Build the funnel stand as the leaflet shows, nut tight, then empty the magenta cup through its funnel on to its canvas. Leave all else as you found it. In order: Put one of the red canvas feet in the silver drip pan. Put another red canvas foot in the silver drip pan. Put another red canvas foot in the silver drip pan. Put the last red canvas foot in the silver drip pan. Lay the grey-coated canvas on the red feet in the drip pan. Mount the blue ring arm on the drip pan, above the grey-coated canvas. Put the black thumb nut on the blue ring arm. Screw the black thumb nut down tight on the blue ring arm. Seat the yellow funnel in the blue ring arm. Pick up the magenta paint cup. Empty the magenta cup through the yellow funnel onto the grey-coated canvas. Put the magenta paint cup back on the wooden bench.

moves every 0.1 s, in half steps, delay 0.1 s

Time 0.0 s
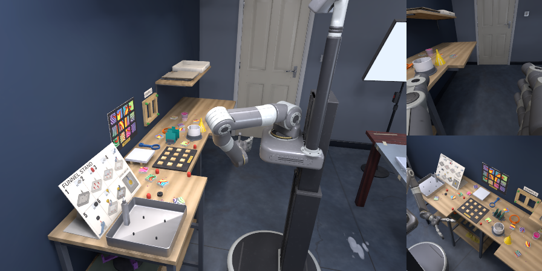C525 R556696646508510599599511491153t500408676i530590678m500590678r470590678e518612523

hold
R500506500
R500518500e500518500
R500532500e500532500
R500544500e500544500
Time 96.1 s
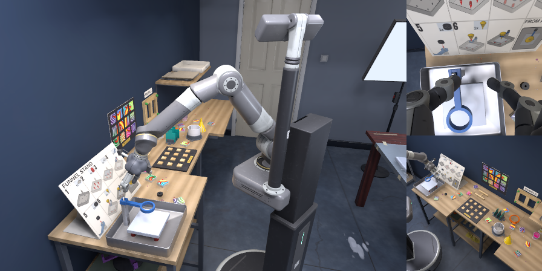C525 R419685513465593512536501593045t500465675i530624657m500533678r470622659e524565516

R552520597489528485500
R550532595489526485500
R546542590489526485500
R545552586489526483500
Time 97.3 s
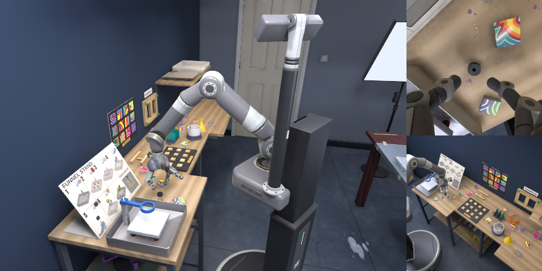C525 R443719557500600500580500559045t500465675i530624657m500533678r470622659e509578540

R500502500
hold
hold
hold
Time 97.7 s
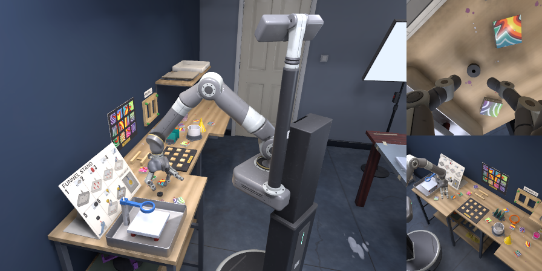C525 R443720557500600500581500558045t500465675i530624657m500533678r470622659e508579540

R500506500
R500514500
R500522500
R500528500
R500534500
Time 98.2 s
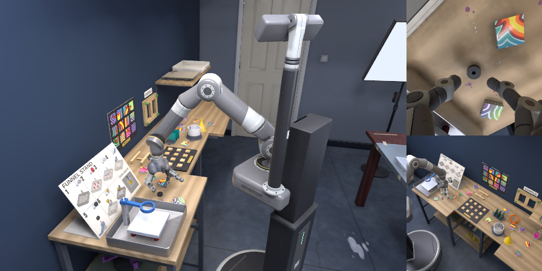C525 R443723557500600500581500558045t500465675i530624657m500533678r470622659e507580540

R498534500e485520513
R498528500e489516511
R502522500
R502514500
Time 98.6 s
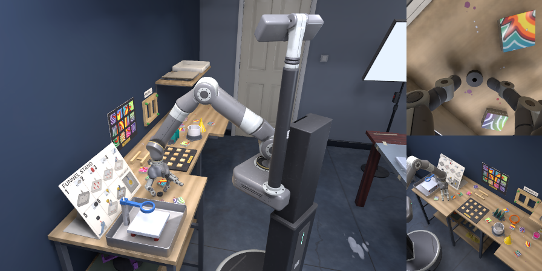C525 R442730557500600500581500558045t500465675i530624657m500533678r470622659e503585542

R500508500
hold
hold
R502500500
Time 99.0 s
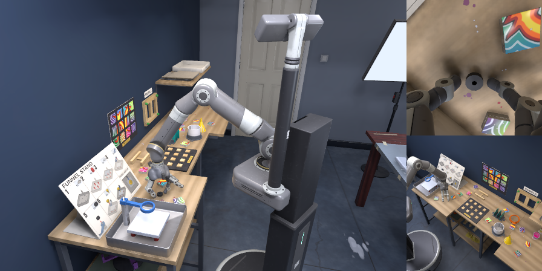C525 R442732557500600500581500558045t500465675i530624657m500533678r470622659e502586542

hold
R500500500t500503500m500496500r500502498
Rt500504500
Rm500496500
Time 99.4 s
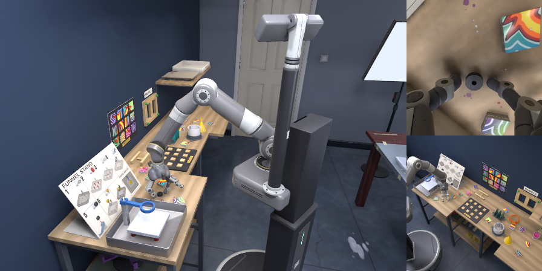C525 R443732557500600500581500558043t500466675i530624657m500531678r470622660e502586542

Rt500504500m500496500r500503497
Rt500504500m500496500
Rt500504500m500496500
Rt500504500m500496500
Rt500504500m500496500
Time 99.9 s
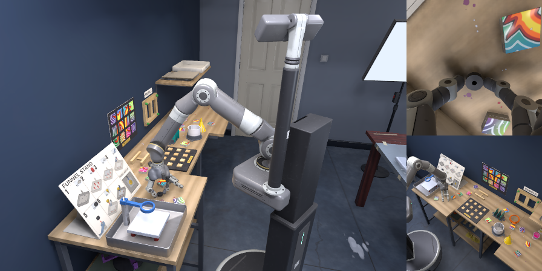C525 R443732557500600500581500558031t500471675i530624657m500525678r470621660e502586542

Rt500504500m500496500
Rm500495498
Rt500512496i500496504m500480493r500501499
Rt500521492i500493506m500468485r500497503
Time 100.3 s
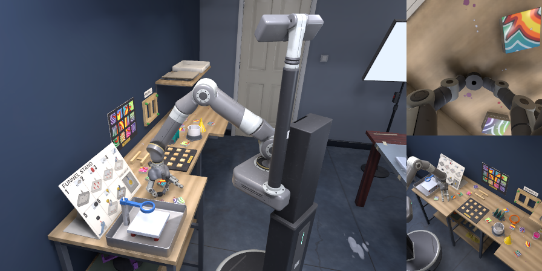C525 R443732557500600500581500558026t500474676i530624657m500523678r470621661e502586542

R500498500t500524490i500493506m500465483r500493505
R500492500t500525490i500492506m500464483r500492506
R500482500500496500500i500492506r500492506
R502468500500486500500i500492506r500492505
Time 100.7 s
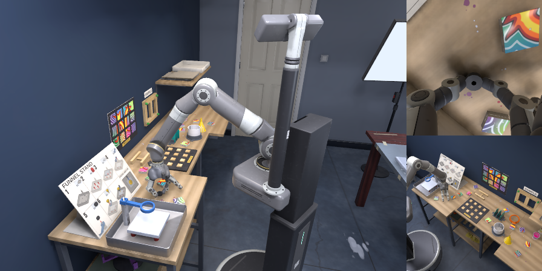C525 R442731557500600500581500559023t500475675i530615664m500522677r470613667e503585542

R500454500500472500500i500492505m500464482r500494504
R498444498500454500500i500492505
R498440496500438500500i500492505r500496502
R496440496500426498500i500492505r500497502
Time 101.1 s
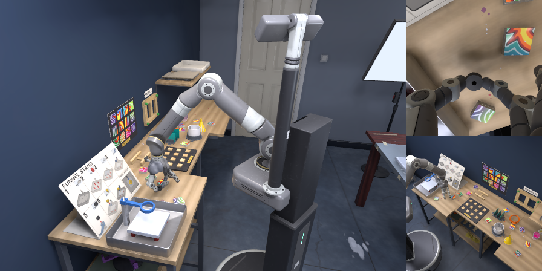C525 R442721556500600500562500579023t500476675i530606671m500522677r470606671e508580543

R495440493498420498500
R493440489498420500500i500497501r500497501
R493442487500418500500r500499500
R490444481500418500500i500499500r500499500
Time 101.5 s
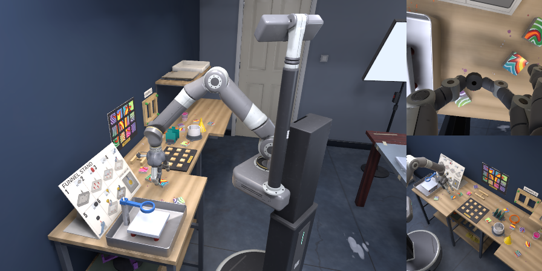C525 R441707555500600500504500600023t500476675i530599675m500522677r470602674e515573547

R486446477500418498500i500497501r500496502
R484450475500418498500
R481452470498418500500
R479458466498418500500
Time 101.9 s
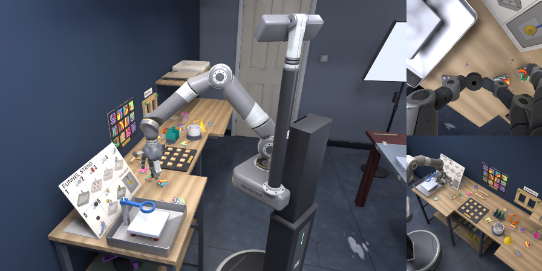C525 R438695549500600500443500582023t500476675i530596676m500522677r470599675e519570549

R477462464500418500500i500498501r500498501
R474468456500418498500e491508509
R472474453500418498500
R470482453500418500500
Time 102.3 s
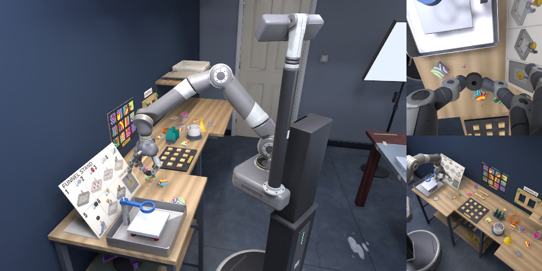C525 R433687540500600500405500532023t500476675i530595676m500522677r470597676e519570551

R470486451500418500500
R470488449500418500500
R470494449500418500500
R468496449500418500500
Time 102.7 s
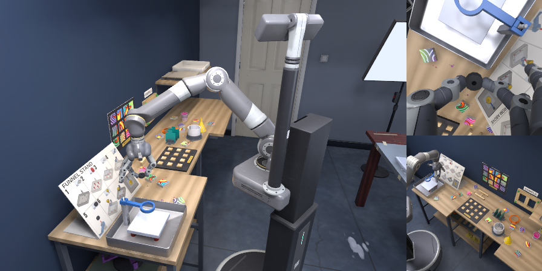C525 R426684529500600500405500469023t500476675i530594676m500522677r470597676e514574551

R469498447500418500500
R469500447498418500500
R468500449498418502500
R468502449500418502500
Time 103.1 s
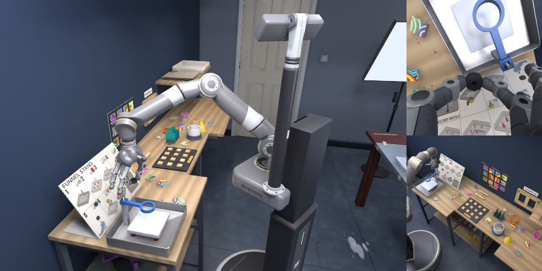C525 R419684517501600500442500418023t500476675i530594676m500522677r470597676e507581548

R468502449500418500500
R470506449500418500500
R470510451500420502500
R476512458500428502500
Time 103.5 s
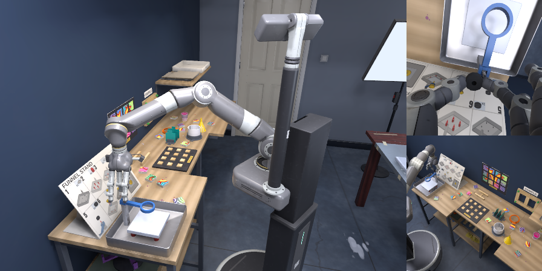C525 R412685506501600500502500400023t500476675i530594676m500522677r470597676e500589544

R479512464500440500500
R486512477500456500500
R491510487500472502500
hold
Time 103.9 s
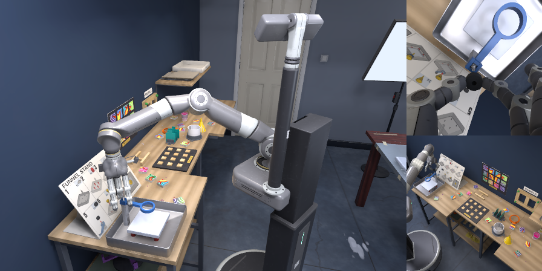C525 R408688499501600500543500410023t500476675i530594676m500522677r470597676e495596539

R500500500500498502500
hold
R500498500500500500500
R500498500
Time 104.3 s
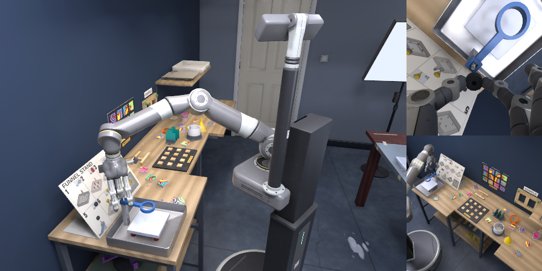C525 R407688499500600500545500411023t500476675i530594676m500522677r470597676e495596539

hold
hold
R504500502
R508502505e501500512
R509504507
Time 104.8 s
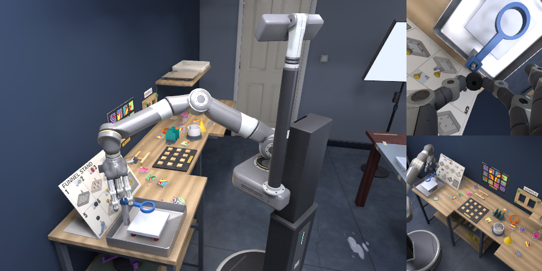C525 R408688499500600500545500411023t500476675i530594676m500522677r470597676e495596539

R513506509
R513506509
R511508507
R506510505
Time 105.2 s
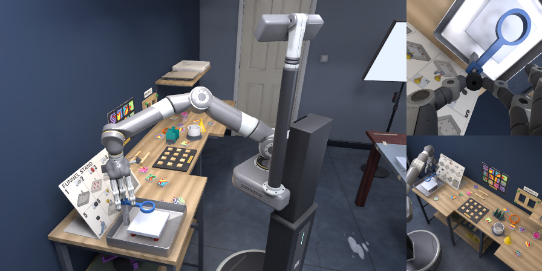C525 R410689500500600500545500411023t500476675i530594676m500522677r470597676e496595542

R502512502
R500512500
R500512500
R500512500
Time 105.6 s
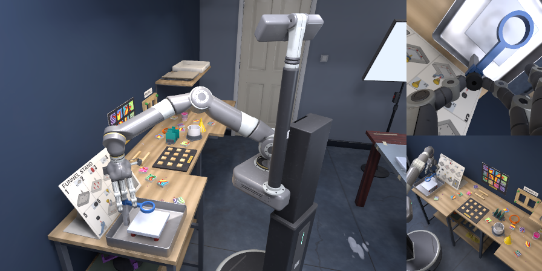C525 R411692501500600500545500411023t500476675i530594676m500522677r470597676e496595543

R502510500
R502506500
R500502500
R500502500
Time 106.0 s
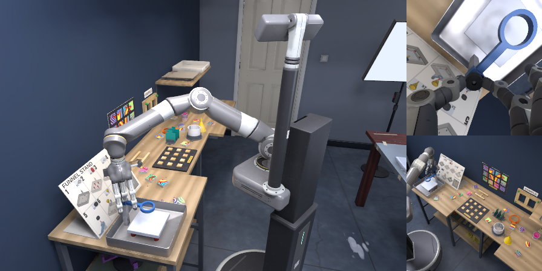C525 R411694501500600500545500411023t500475675i530594677m500522677r470597676e496596543

hold
hold
R500502500500528500500
R500502500500560500500
R500502500500582500500
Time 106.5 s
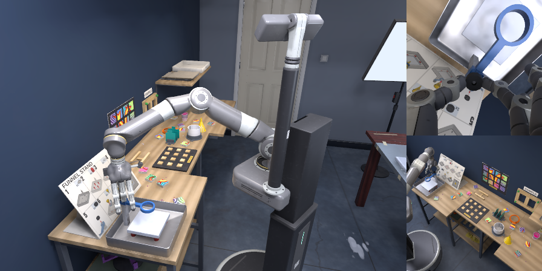C525 R411694501500600500531500405023t500476675i530594677m500522677r470597676e496596543

R500502500500594500500
R500502500500600500500
R500502500500600500500
R500502498500600500500e501496488
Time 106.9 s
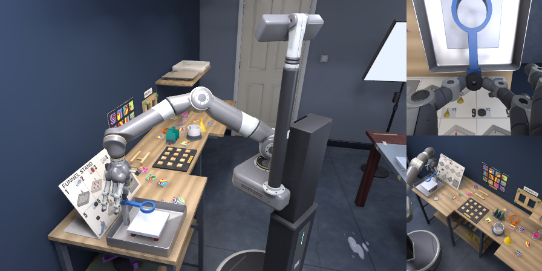C525 R411694501500600500461500408023t500475675i530594676m500522677r470597676e497594539

R500502498500600500500
R500502498500600500500
R498502498500600500500
R498502498500598500500
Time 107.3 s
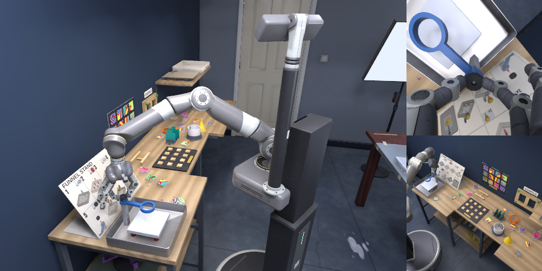C525 R411694501500600500408500461023t500475675i530594676m500521677r470597676e497593536

R498502498500598500500
R498502498500600500500
R498502498500600500500
R498502498500600502500e503494486
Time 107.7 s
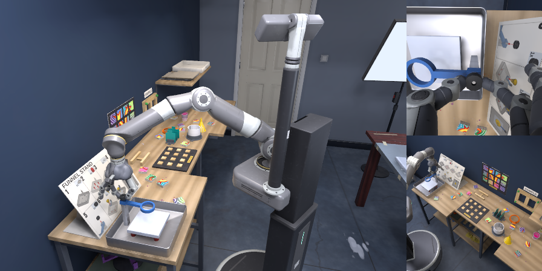C525 R411694502501600500406500535023t500475675i530594677m500521677r470597676e498591532

R498502498500600502500
R498502500500600500500
R498502500500598500500
R498502500500598500500
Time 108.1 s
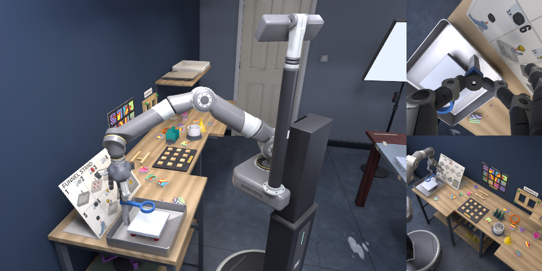C525 R411694501500600500457500590023t500475675i530594677m500522677r470597676e499590528

R498502500500600500500
R496502500500600500500
R498502500500600500500
R498502500502600500500
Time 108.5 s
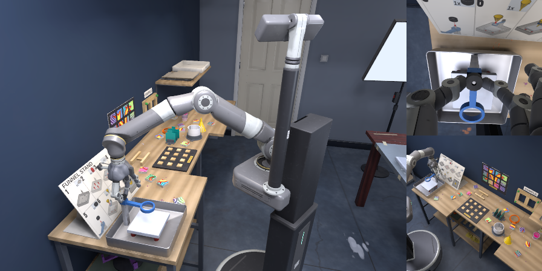C525 R411694501501600499532500595023t500475675i530594677m500522677r470597676e500589523

R498502500502600500500
R498502500500600502500e504498480
R498502500500596502500
R498502502500582500500
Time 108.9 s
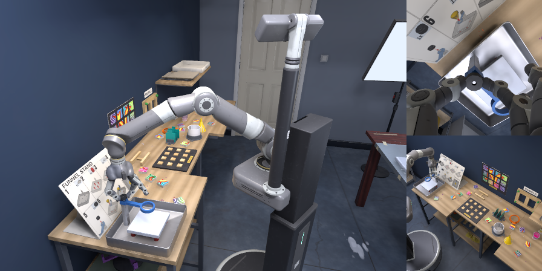C525 R411694501500600500589500546023t500476675i530594676m500522677r470597676e501588517

R498502502502562500500
R498502502502536500500
R500502502500512500500
hold
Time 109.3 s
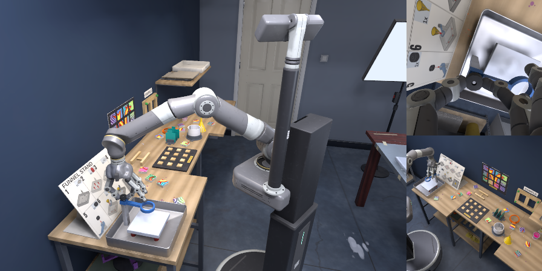C525 R411694501500600500600500509023t500476675i530594677m500522677r470597676e502588514

hold
Rt500512495m500481493
Rt500501500m500499500
Rt500498500m500501500
Rt500497500m500502500
R500502502t500496500m500503500
Rt500494500i500509496m500506500r500508496
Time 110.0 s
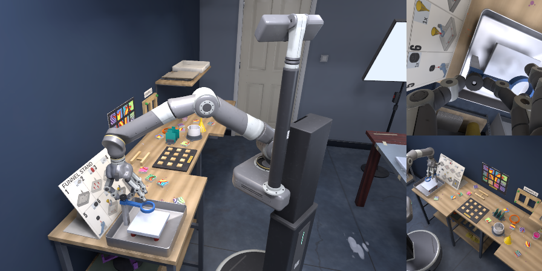C525 R411695501500600500600500509029t500473675i530594677m500525677r470597676e502588514

Ri500517491m500506500r500516491
Ri500517490r500521487
Ri500516489r500517488
R500498498i500514489
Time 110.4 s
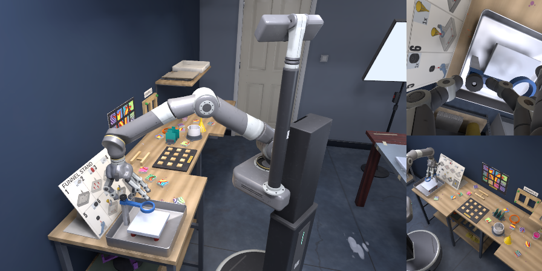C525 R411695501500600500600500509040t500468675i530611668m500531678r470614666e502588514

R500500498500484500500t500499501i500511491r500507494
R500500500500452500500
R500500504500426500500i500504497r500503497
R500498504500408500500
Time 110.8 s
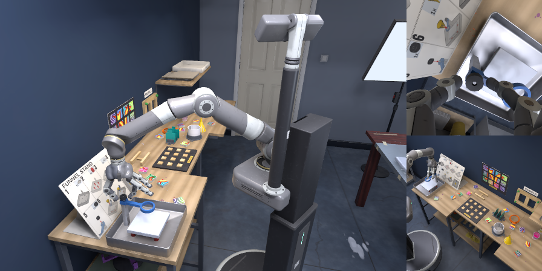C525 R411695501500600500594500534041t500467676i530623658m500531678r470623659e502588515

R500498500500398500500r500502498
R500500500500396500500r500504496e493500534
R500500500500396500500
R500500502498396500500
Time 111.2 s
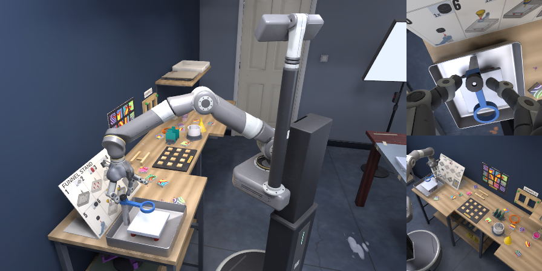C525 R411695501500600501543500590041t500467676i530625657m500531678r470622660e500588521

R500500500498396500500
R500500500500396500500r500503497
R500500500500398500500
R500500500500398500500
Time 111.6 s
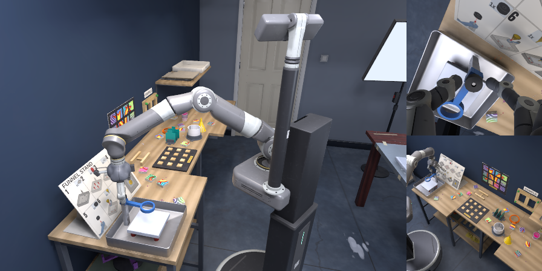C525 R411695501500600500464500593041t500467676i530625657m500531678r470621660e499589526

R500500500500400500500
R500500500500402500500r500503497
R500500500500402500500
R500498500500402500500
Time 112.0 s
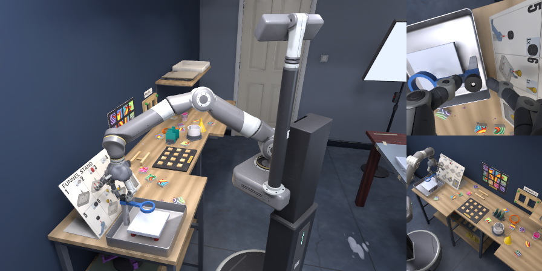C525 R410695501500600500409500541041t500467676i530625657m500531678r470620661e498590531

R500498500500402500500r500503497e496510524
R500500500500402500500
R502502500500400500500r500503497
R502500500500400500500r500503497
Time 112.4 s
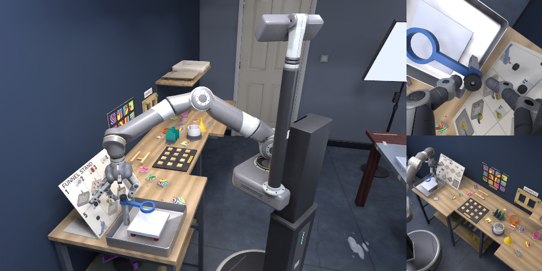C525 R410695501500600500406500465041t500467676i530625657m500531678r470619662e497592535

R500498500500402500500r500503497
R500500500500402498500r500503497
R500500500500400500500
R502500500500402500500
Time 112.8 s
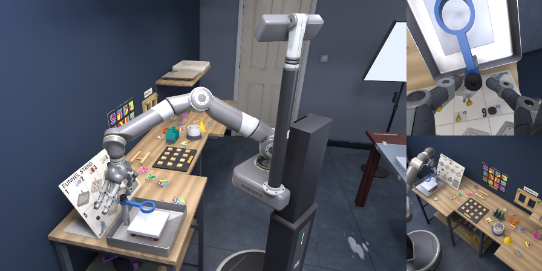C525 R411695501500600500457500410041t500467676i530625657m500531678r470616664e497594539

R502500500500402500500
R500500500500402500500r500506495e494516524
R500500500500404500500
R502500502500406500500
